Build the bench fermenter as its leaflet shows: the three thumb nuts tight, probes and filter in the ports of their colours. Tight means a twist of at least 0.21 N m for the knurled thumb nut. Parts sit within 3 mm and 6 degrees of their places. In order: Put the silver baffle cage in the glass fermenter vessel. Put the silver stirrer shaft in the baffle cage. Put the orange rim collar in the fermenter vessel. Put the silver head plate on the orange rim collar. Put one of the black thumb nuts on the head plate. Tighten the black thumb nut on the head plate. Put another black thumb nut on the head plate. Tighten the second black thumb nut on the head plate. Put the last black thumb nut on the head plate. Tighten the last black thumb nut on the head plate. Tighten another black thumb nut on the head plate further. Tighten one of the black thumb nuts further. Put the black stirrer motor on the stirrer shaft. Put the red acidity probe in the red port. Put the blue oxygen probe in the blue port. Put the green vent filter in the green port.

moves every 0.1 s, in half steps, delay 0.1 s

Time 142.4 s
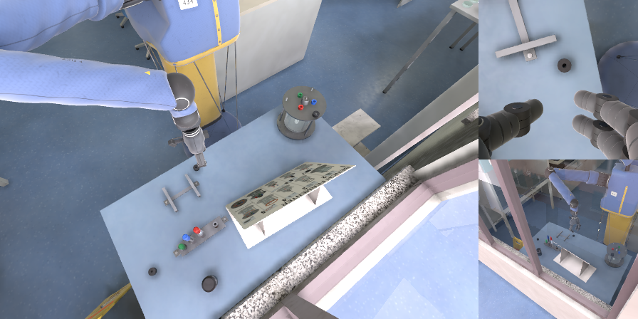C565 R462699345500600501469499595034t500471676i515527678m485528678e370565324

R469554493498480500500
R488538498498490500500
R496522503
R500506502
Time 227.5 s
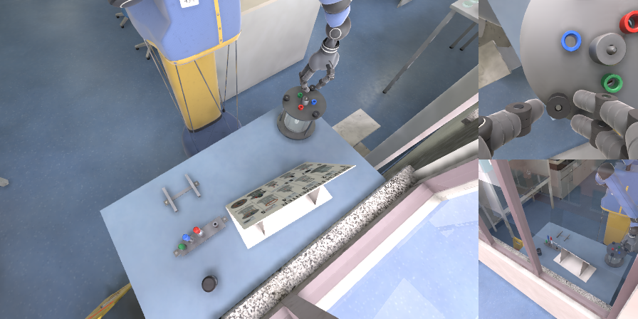C565 R584684424500600499402499482032t500472677i515526678m485526678e509522393

R494498499502418500500e497502494
R496498499500416498500e497502496
R494498501500416498500e500498502
R494498501500418500500e499504494
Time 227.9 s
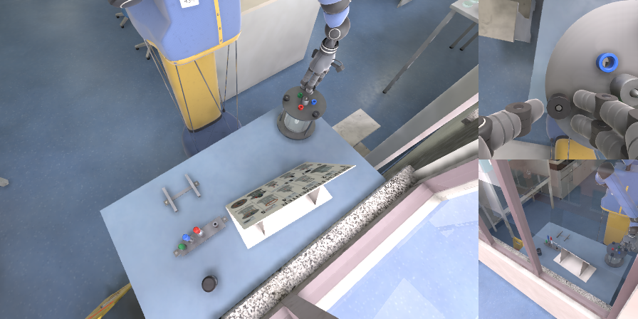C565 R584684423500600500431500427032t500472677i515526678m485526678e508522393

R496496501500418500500
R498498498500416500500e501506494
R498498498500416500500
R498498498502416500500e501506494
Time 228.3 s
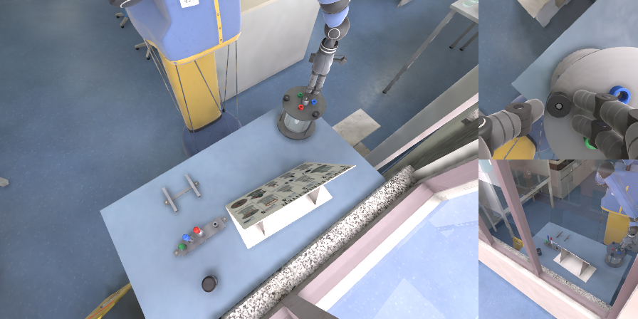C565 R583683423500600500487500401032t500472677i515526678m485526678e508521393

R500498498500418500500e499504492
R500498498500420498500e498508488
R500498500500420500500e500508490
R500496500500424500500e499514480
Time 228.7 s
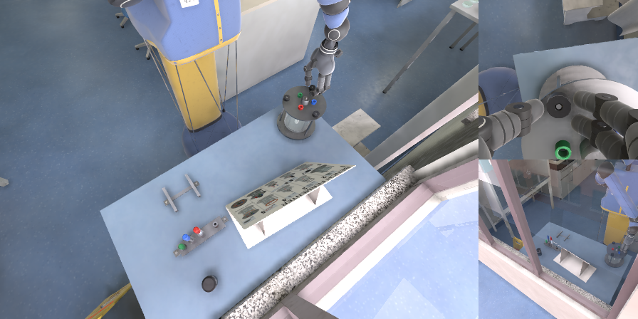C565 R583684422500600500546500411032t500472677i515526678m485526678e508521393

R500498498500432500500e500510488
R500498498500456500500
R500498502500482500500
hold
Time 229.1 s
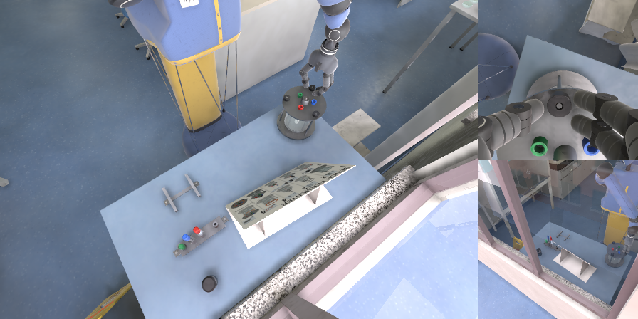C565 R583683422500600500578500437032t500472677i515526678m485526678e508522391

hold
Rt500503499i500499500m500498500
Rt500506499i500496500m500496500
R498498502500502500500t500505500m500496500
Rt500504500i500496500m500496500
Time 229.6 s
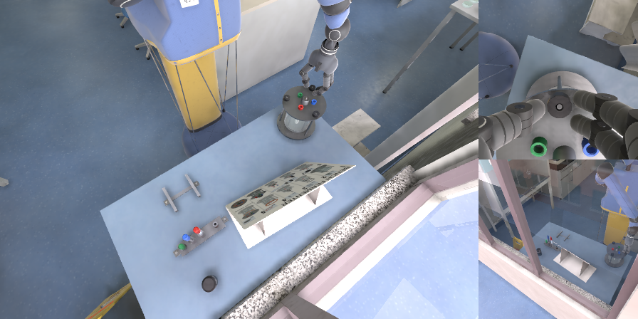C565 R584684422500600500578500437028t500475676i515525678m485525678e508522392

Rt500504500i500496500m500496500
R498498502500502500500t500505500i500496500m500496500
Rt500499500i500501500m500496500
Rm500496500
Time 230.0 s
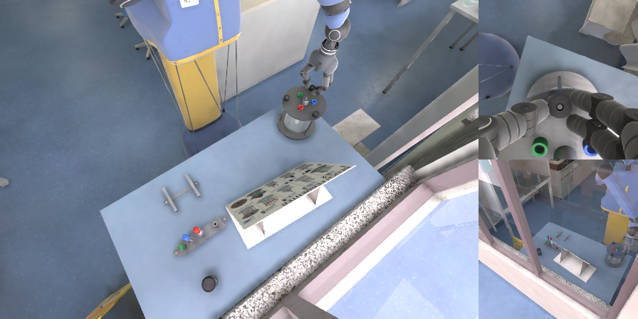C565 R583684422499600500577500436020t500479677i515522678m485520678e508522391

R500498500500502500500m500496500
Rm500496500
Rm500496500
R499498504500502500500m500496500
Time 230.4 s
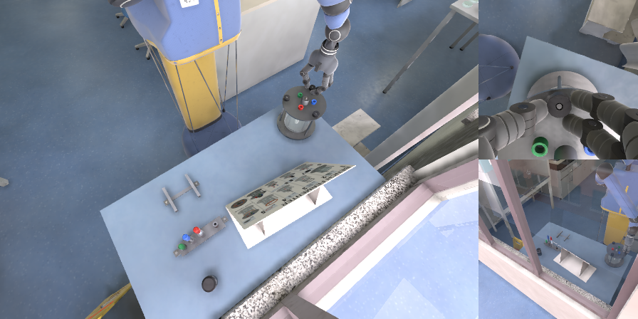C565 R583684422499600500576501435020t500477677i515523678m485515678e508522391

R499498504500506500500m500496500
R498498502498510500500m500495500
R498498502498526500500m500495500
R499498504500546500500t500503499i500498499m500498499
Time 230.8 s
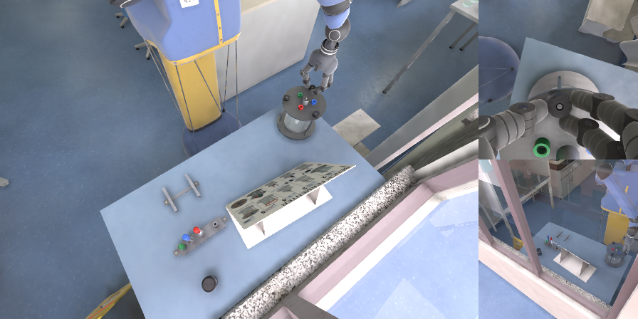C565 R583684422499600500574500432018t500477677i515523678m485511678e508522391

R499498504500572500500t500511497i500492498m500493497
R499498506500592500500t500519493i500486496m500488494
R501496506498600500500t500525489i500481493m500482491
R503496506498602500500m500484492
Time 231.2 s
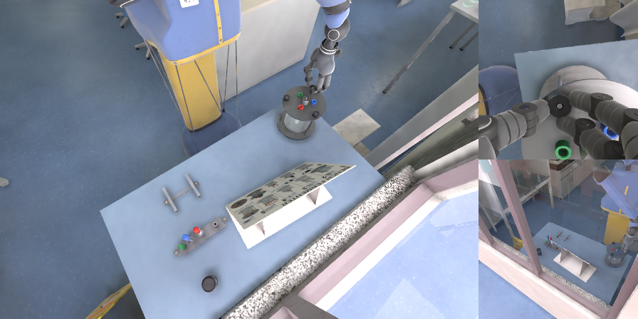C565 R583684422499600500532501405012t500479676i515521677m485507677e507528383

R505496505498602500500t500525489i500481493m500487494e499540464
R505496505500604500500t500524488i500479492m500493497
R505496503498602500500t500524488i500478491m500503502
R504496501498602500500t500523489i500478492m500496498e499542470
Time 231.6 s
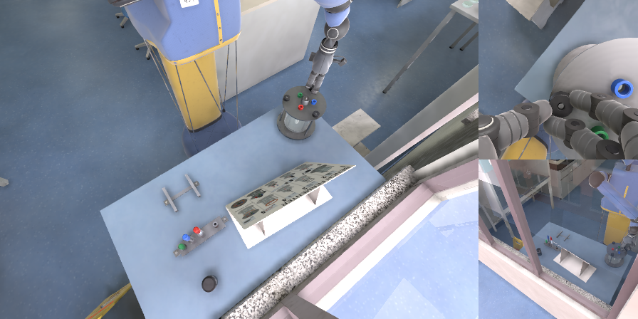C565 R583684424499600500458500409004t500482676i515521678m485495671e506537375

R504496499500602500500
R504496499500604500500
R504496497498602500500e500542474
R504496497498602500500
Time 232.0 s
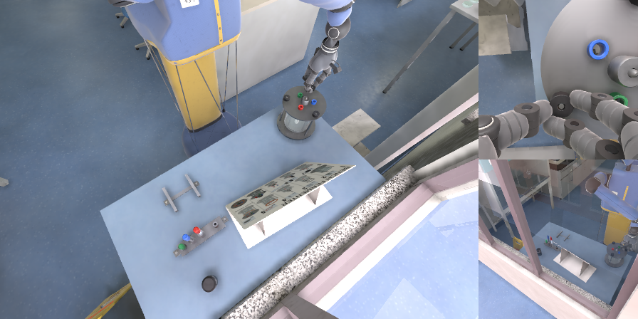C565 R584684424500600500407500463004t500482676i515522678m485494671e506546369

R502494498500602500500
R502494498500602500500e496540476
R500494498500602500500i500477491
R500494498498602500500
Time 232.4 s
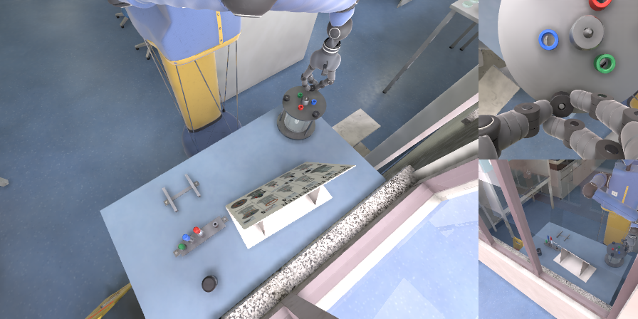C565 R586684424499600500407499537003t500482676i515522678m485494671e506555364

R500494498498602500500
R498494500500602500500e500536486
R498494500500602500500
R498494500500602500500
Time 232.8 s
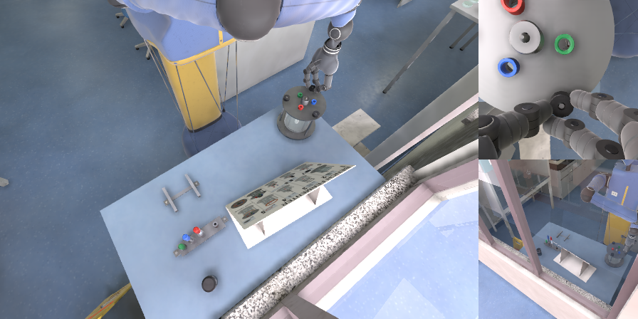C565 R586684422500600500459500591003t500482676i515522678m485494671e506563360

R498494500500602500500
R498494502498600500500e501530492
R499494504498598502500
R501494504500594500500
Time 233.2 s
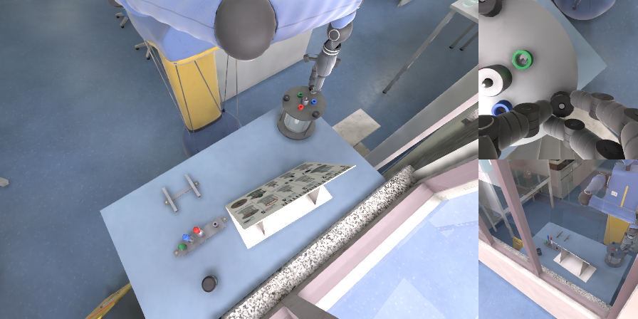C565 R585684421500600500531500595004t500482676i515522678m485494671e505571356

R501494504500590500500e497526490
R501494504500590500500e500492502
R501494506500590500500i500475490e501486504
R501496506500588500500
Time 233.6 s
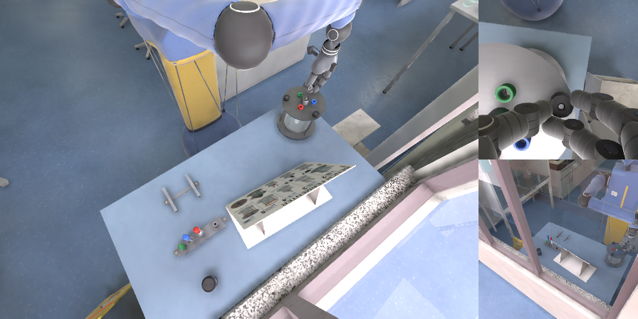C565 R584684421500600500584500555003t500482676i515522678m485493670e504574355

R499496506500586500500e498492500
R501498508500584500500e503444518
R502498510500566500500t500523490i500477491e504432524
R503496508500534500500e500462512
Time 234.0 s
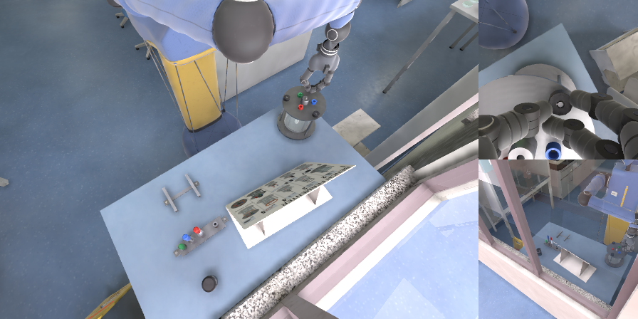C565 R583684421500600500600500495003t500482676i515521678m485493671e504569356

Re501492504
hold
hold
R505498505500532500500
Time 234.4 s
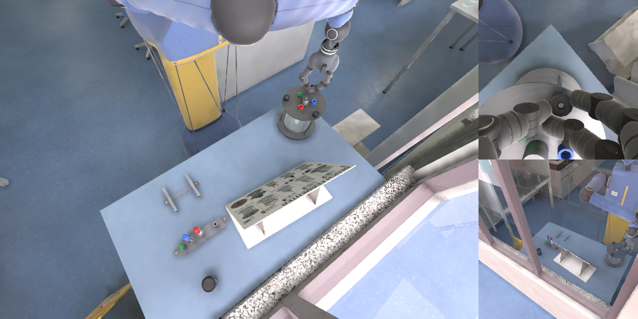C565 R583684421500600500598500481004t500481676i515522678m485493670e504564358

R505498505500556500500
R505498503500544500500
hold
hold
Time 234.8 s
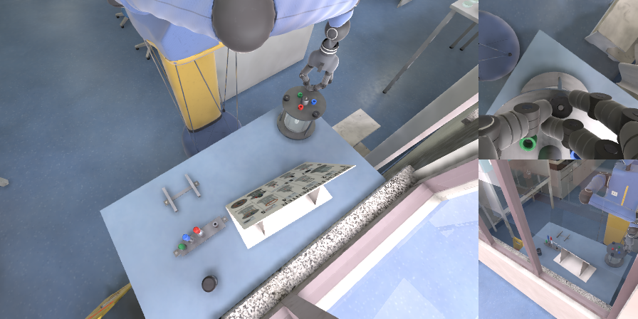C565 R583684422499600500590501457003t500481676i515521678m485492670e504567357

hold
R504498499500500498500t500512495i500488496m500499500e500494502
R504498499500498498500t500499500i500499500m500499500
Rt500499500i500501500m500502500
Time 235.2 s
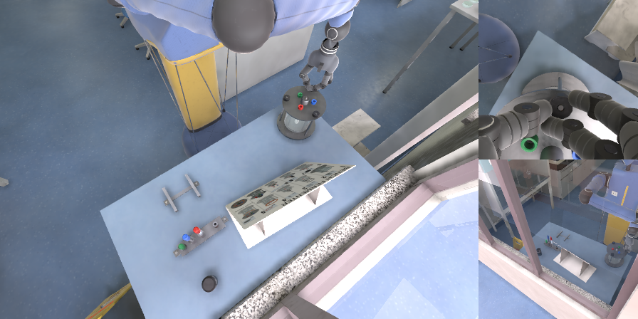C565 R583684422499600500590501456003t500481676i515521678m485492670e504567357

R504496499t500498500i500503500m500504501
R502480502t500498500i500504500m500506501e497468509
R500464502498494500500t500494500i500508500m500518504e495438517
R494454501498472500500t500491499m500528506e488434514
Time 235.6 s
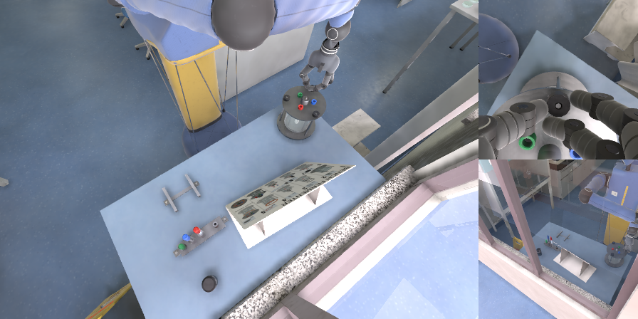C565 R584683421500600500590500457010t500477677i515523678m485495670e504564358

R488456500500446500500t500494500i500503500m500526506e483444509
R483464496500422500500t500499500i500499500m500518504e481450505
R481476493500406500500m500509502e480454503
R479484493500404500500i500499500m500505501e480458503
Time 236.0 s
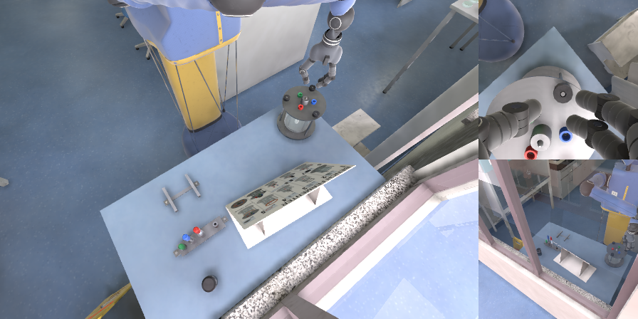C565 R582674421500600499600500492033t500470677i515529678m485522677e501550360

R481488493500410500500
R481490495500412500500e483482495
R481490495500406500500
R481490495500402500500
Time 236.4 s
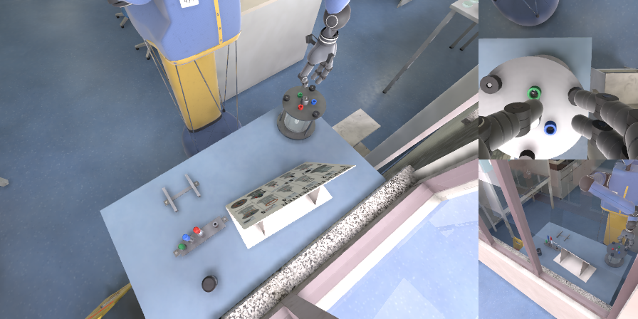C565 R577671419500600500577500564034t500471677i515527678m485527678e496541361

R479492495500402500500e485464508
R479494493500404500500e486462512
R481494495500402500500e486464512
R481496495500402500500e486466512
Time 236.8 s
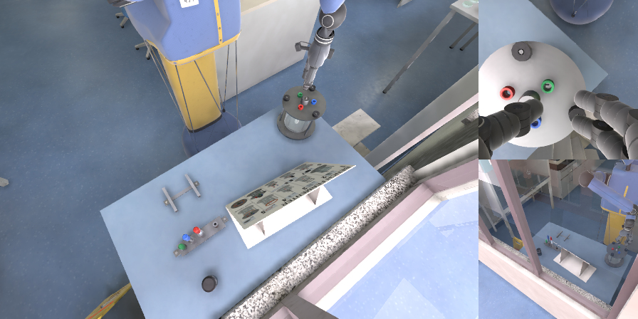C565 R572670417500600500514500599034t500471677i515527678m485527678e492532363

R481496493500402500500e486466514
R479498493500402500500e486466514
R479498495500402500500e488468514
R479498495500402500500e488468516
